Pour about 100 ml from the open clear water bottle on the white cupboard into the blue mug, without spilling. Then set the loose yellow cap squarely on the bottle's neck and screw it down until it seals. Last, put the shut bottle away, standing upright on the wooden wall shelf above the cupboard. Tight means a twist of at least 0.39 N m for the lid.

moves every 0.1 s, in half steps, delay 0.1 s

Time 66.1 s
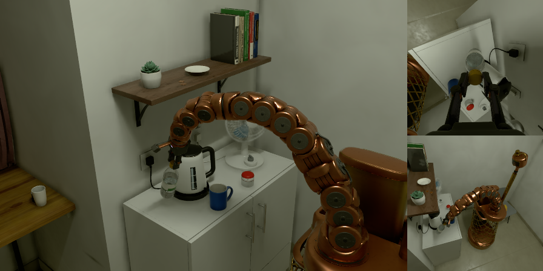C525 R465691600476589539451454574030e531615550

R472582522539460506500e475592419
R472606534543458506500e474604439
R479612546545458507500e476598464
R482594548541462509500e482584484
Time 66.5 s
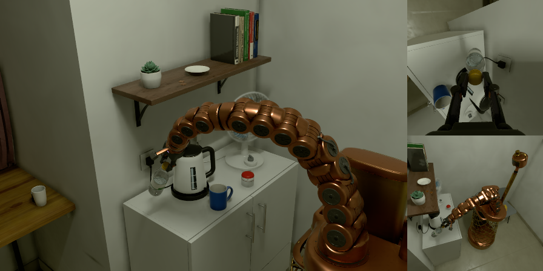C525 R459697599465582546441443557030e528623541

R486562534531470507500
R481542519525474506500
R479540518522478507500
R482536517516484505500
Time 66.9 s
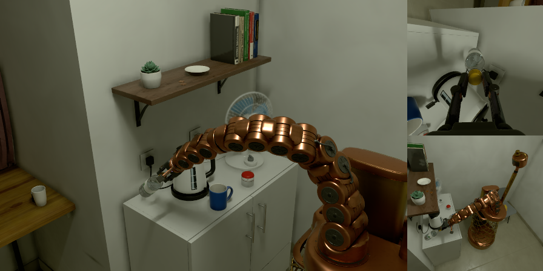C525 R454713608449567554434429526030e525637541

R487530518510490504500
R487522518
R489516514503498502500
R493510512
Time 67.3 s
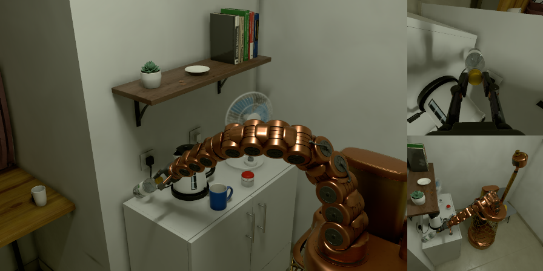C525 R450719611444563554434427516030e522644545

R496508507
hold
hold
hold
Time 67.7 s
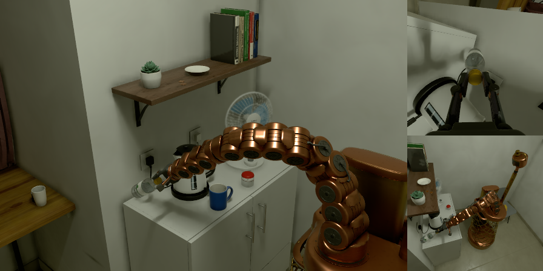C525 R449721612443561554435426515030e522647546

R495504504490510508500
R491506506480520516500
R491508511477524521500
R491512511476524523500
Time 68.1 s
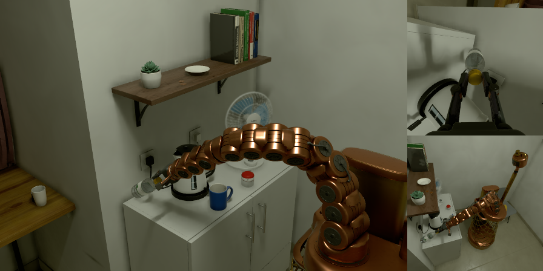C525 R449720612443561554440424523030e521647546

R491514511476526523500
R493514512476526523500
R494514513476524523500
R494514510476526523500
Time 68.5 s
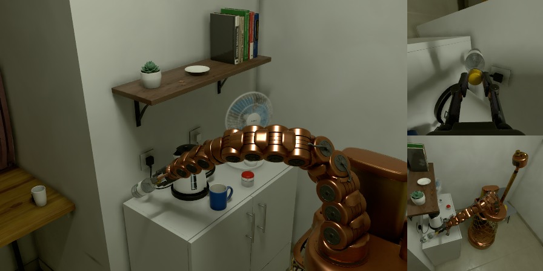C525 R448720612443562554460421547030e522648545

R494514513476526523500
R494514513475526525500
R494514510475526522500
R493514512477522521500
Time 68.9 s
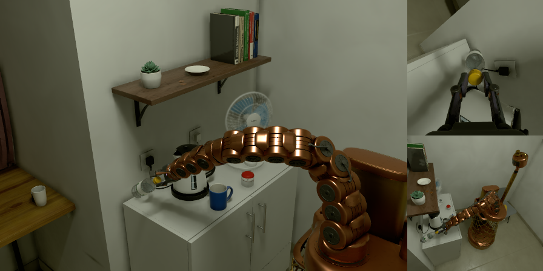C525 R448720612443561555483426565030e522650544

R493514512484514514500
Re495500516
R494514510
hold
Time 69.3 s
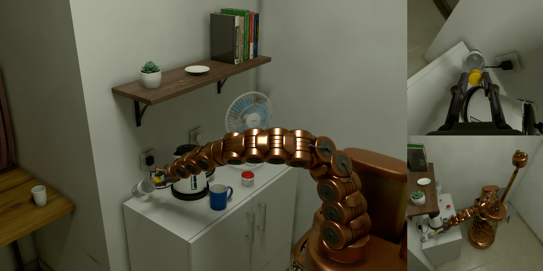C525 R448720613442561555494430571030e522649545

hold
R494514513493504503500
R494514513490510505500
R494516513485516512500
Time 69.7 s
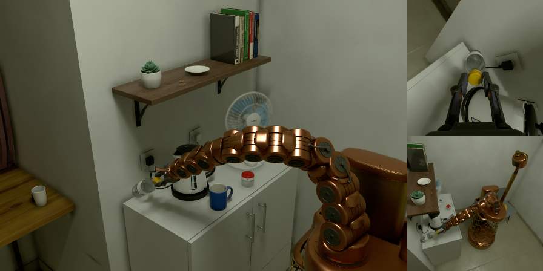C525 R448720613442561555496431573030e522649545

R495518511482520517500
R495516511478522519500
R494514513477524521500e499514513
R491514511478522519500
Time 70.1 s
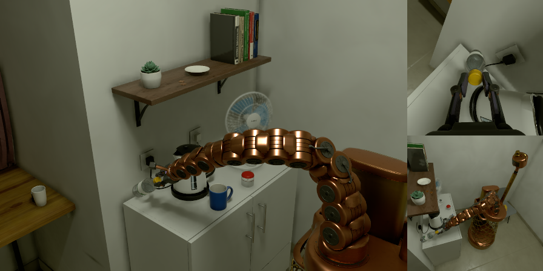C525 R449720613443560556515441579030e522651544

R492514509480518516500
R491512511486510510500
hold
hold
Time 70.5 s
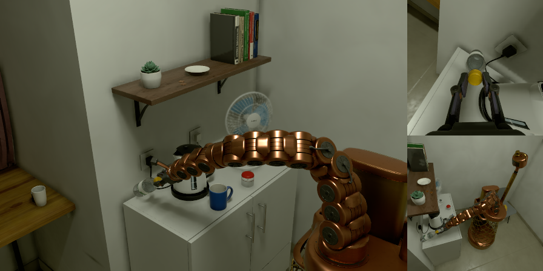C525 R449720613443560557529450582030e523652543

R496506507
R499502502499498497500
R500500500517480480500
R500500500538458462500
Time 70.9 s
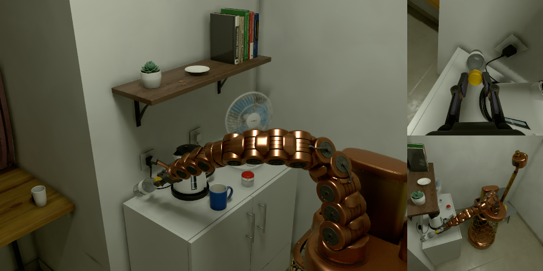C525 R449720613443560556526448581030e522650544

R500500500549448453500
R501498498549448453500
R509490494537462464500
R517482485520478479500
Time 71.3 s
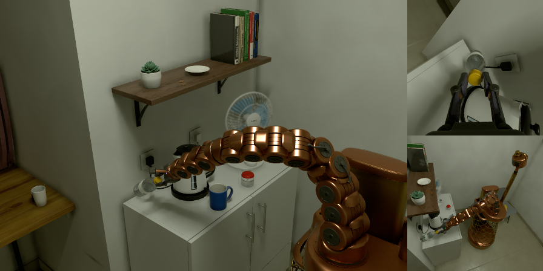C525 R449720613443561555478424561030e522647545

R522468476505492484500
R523456474493502481500
R526450474482508479500
R525450475475512480500
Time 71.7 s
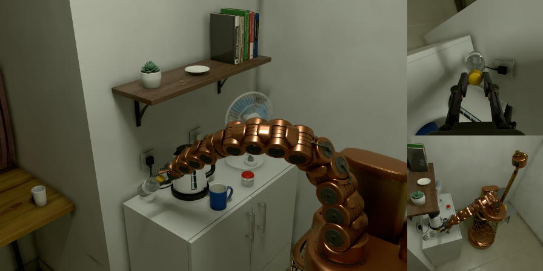C525 R454714608450569552464428560030e525635544

R525450475471514479500
R528454475471516479500
R530460474471516482500
R533468474471516482500
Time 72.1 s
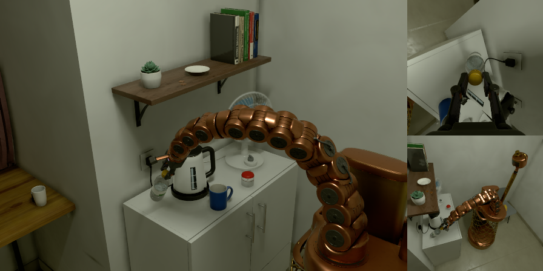C525 R459705603465584542461447575030e527627548

R540476473471516482500
R543484473471516482500
R549490471471518482500
R551496471469518481500
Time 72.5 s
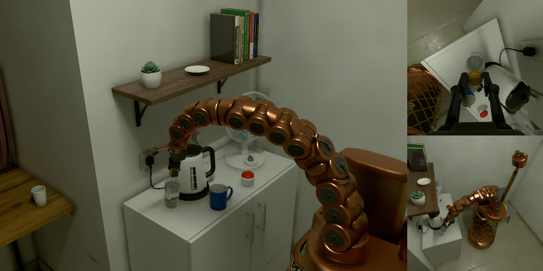C525 R468700597483596523465472589030e528621555

R551494471471518482500
R546496472473516483500
R535498477478512486500
R523500486485510490500
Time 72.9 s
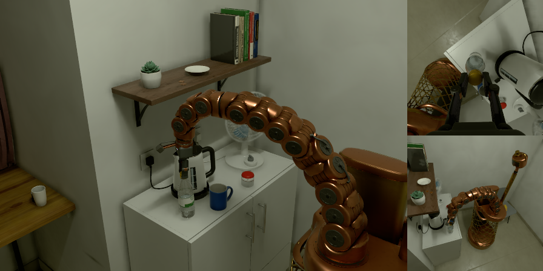C525 R478700592496600505473494596030e530620561

hold
R502498497
hold
hold
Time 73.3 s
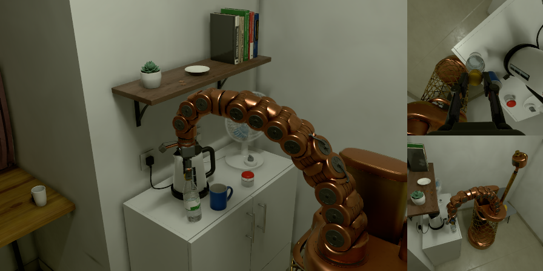C525 R480700590500600500476500597030e530620562

R500498500
hold
hold
R500506500499500506500
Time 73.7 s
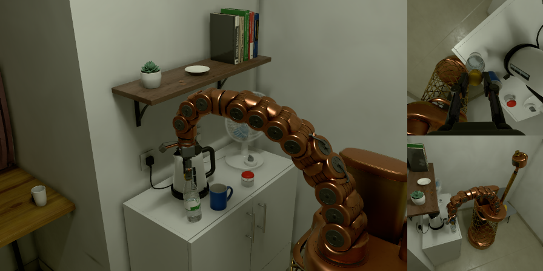C525 R480700590500600500476500597030e530620562

R502516501495500511500
R503520499497500512500
R503518499498500511500
R499510497
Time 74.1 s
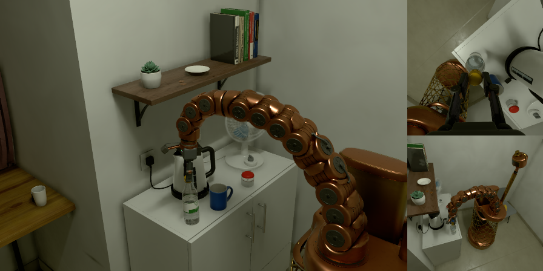C525 R480704590492600498476500597030e533619563

R503506499
hold
R499502502500500500529
hold
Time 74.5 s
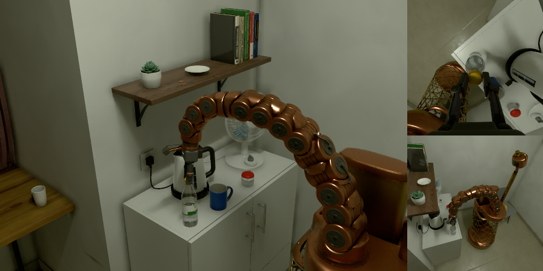C525 R481705590490600498476500597030e533620563

hold
hold
hold
hold
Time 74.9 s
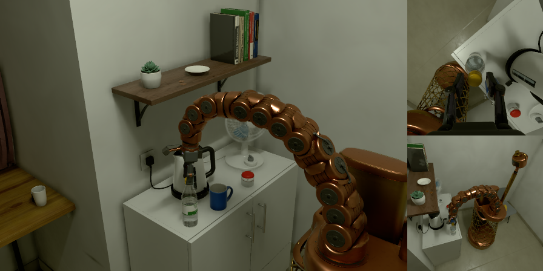C525 R480705590491600498476500597055e533620563

hold
hold
R501502498500500504503
R501506498498500511511
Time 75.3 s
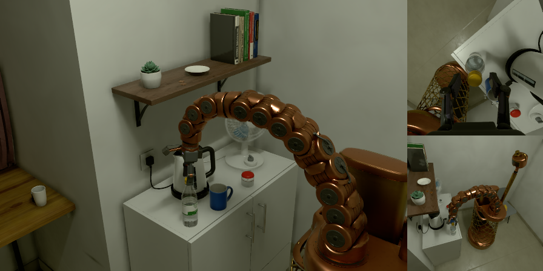C525 R480705590490599498476500597059e534620563

R502514501494500520500
R502522501492500528514
R504526500491500532500
R503524499492500535515
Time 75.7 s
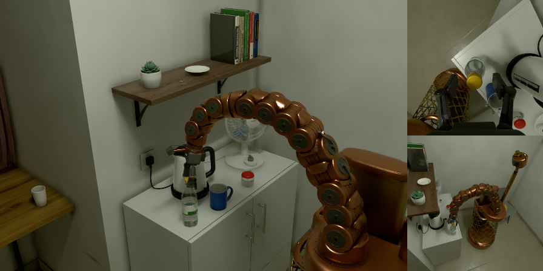C525 R481709591474596493476500597077e542619567

R503524499491500537500
R503526499491500537510
R504528498492500535500
R501526498492500535504
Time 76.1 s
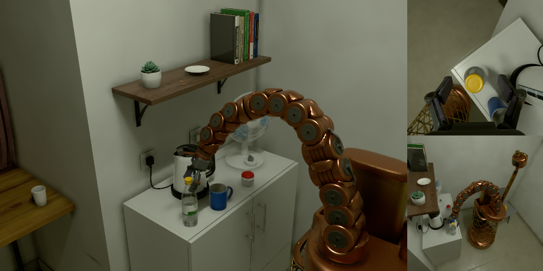C525 R481714591450586488476500597094e556624579

R501528498490500534500e570562565
R500528500492500535500e570578565
R501528498492500535500e572590562
R501526498490500534500e574604556
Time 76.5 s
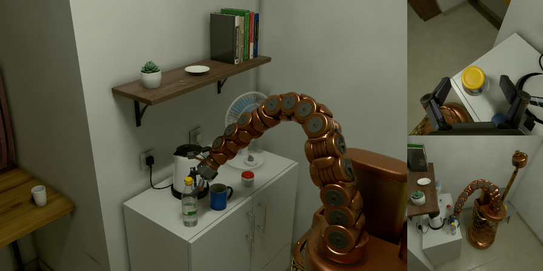C525 R481720590430569483476500597096e571640592

R501526503490500534500
R501528498490498534500
R500526496493498531500
R500524496493500526500e519564519
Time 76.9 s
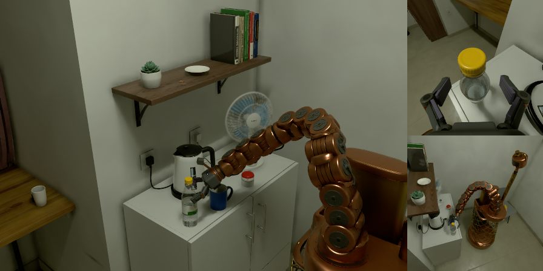C525 R481726590416549478475500597096e584663600

R498520499494500525500e502544523
R493524503495500523500e494544517
R488530504497500520500e484548514
R490528501499500513500e486542508
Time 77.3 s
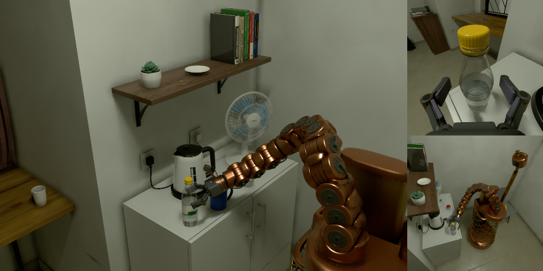C525 R480730590409534477476501597096e584670603

R491520499499500509500e489530503
R495508497e493514500
R498506499e494506501
Re500502500
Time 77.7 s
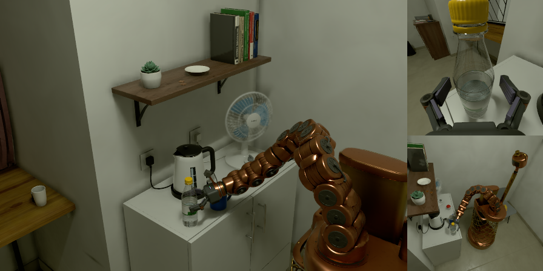C525 R478734590407528477476500597096e582677604

R501500498500500500460
R501500498500500500460
R500500500500500500460
R500500500500500500460
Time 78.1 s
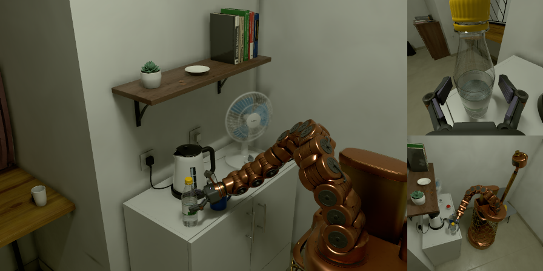C525 R478735590407528477476500597089e582677604

R500500500500500500467
R500500500
hold
hold
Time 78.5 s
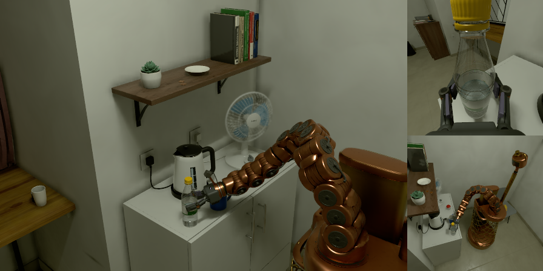C525 R478735590407528477476500597060e582677604

hold
hold
hold
hold
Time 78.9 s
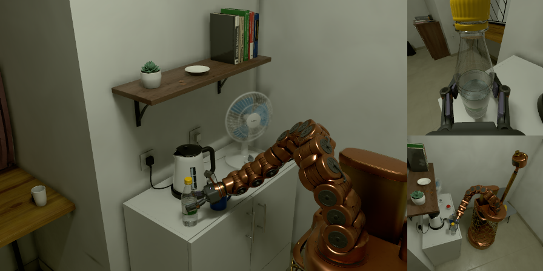C525 R478735590407527477476500597058e582677604

R500486500498502499500e502484501
R498466499498504499500e503468499
R500436500500506500500
R501410503502508501500
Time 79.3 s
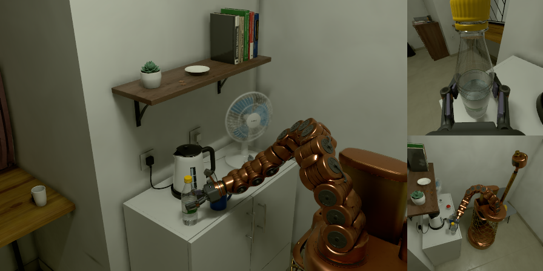C525 R478732590406528478477501597058e582674604

R501392503501510503500
R501392503499512502500
R505394508499512502500
R509396515500514500500e505388470
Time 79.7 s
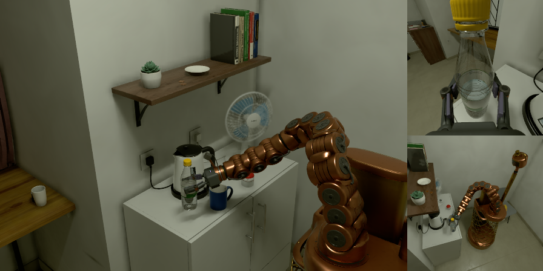C525 R479711590405528485485500599058e589661599

R516400524500514500500e509388468
R521398534501516503500e522402464
R528400541501518503500e538424465
R532410546499518502500e540432466
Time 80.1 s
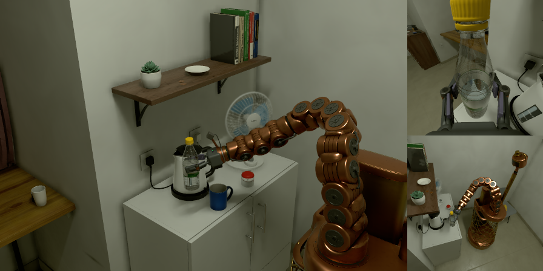C525 R482688596404528497497500600058e595637591

R536412551499518502500
R537412554502518501500
R537412554500518500500
R538410557500518500500
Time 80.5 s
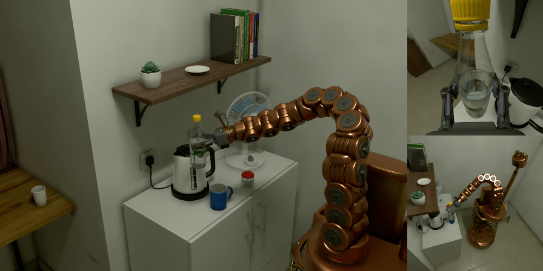C525 R490669607405528510510500599058e600620581

R538410557502520501500
R538412557502520501500
R537412554501520503500
R539410555501520503500
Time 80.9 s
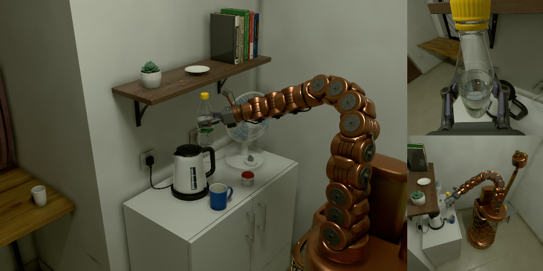C525 R498651618407528522523500597058e600606570

R540410556502520501500
R540412553500518500500
R539410555501518503500
R540410556501520503500e481470469
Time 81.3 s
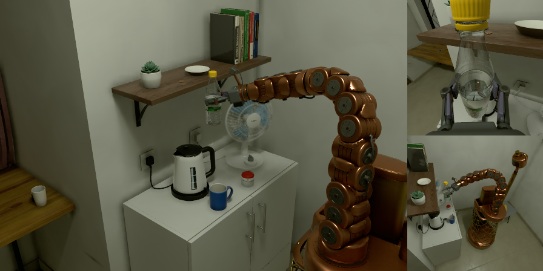C525 R506632630411529535536500593058e597596562

R540412553501520503500
R538412552502520501500
R539412555502518501500
R537414554502518501500
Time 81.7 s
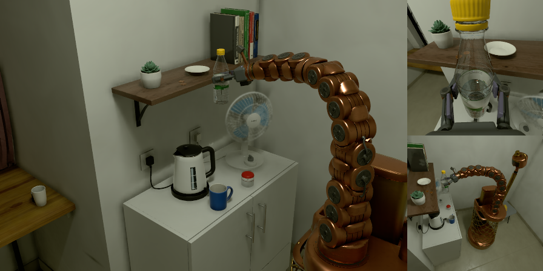C525 R515614641416529547549500587058e593591558

R534422559502518504500e506486525
R527436562502516504500e515492540
R520452569501514503500e511500554
R512464571501512503500
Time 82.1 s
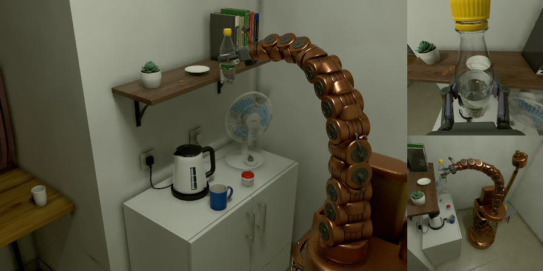C525 R521598654423529557559500581058e593589566

R505478574502510504500
R501492581503508502500
R497498583501506503500
R494502586501506503500
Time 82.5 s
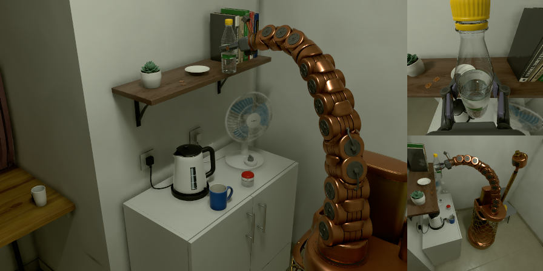C525 R522594668426529561564500577058e591592576

R493502578503506502500
R495502572503506502500e484540575
R497502557
R493504545501504503500
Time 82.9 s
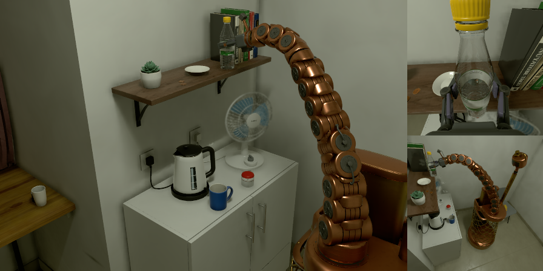C525 R521594684429528564567499574058e589600593

R498504529
hold
R499498497
hold
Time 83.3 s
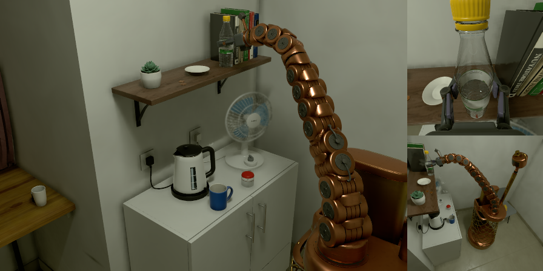C525 R521595690430527566568500573058e587605600

hold
hold
R495504504
R489510510
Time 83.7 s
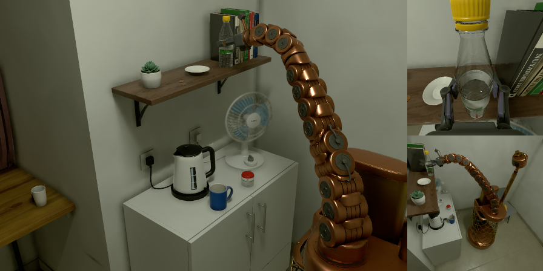C525 R520595690430527566568500573058e586605600

R483514513
R482514510
R490514505
R496516502
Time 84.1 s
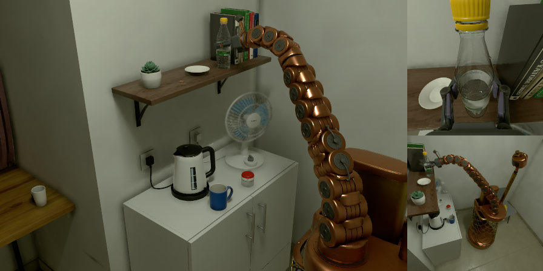C525 R517598693430527566568500573058e584608603

R501508498
R501502498
hold
R502502501
